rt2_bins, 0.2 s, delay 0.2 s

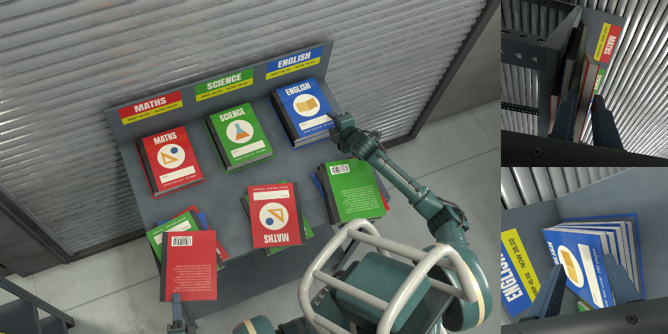R 648 -278 966, 81 -2 -59, -59 1 -81, 46. L 313 345 924, 97 -25 0, 0 0 100, 18. Base. Camera -15 287 2302, 41 -18 -90, -37 -93 2

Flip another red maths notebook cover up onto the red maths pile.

0 128 128 128 128 128 128 149 129 128 134 128 128 128 255 128 128 128
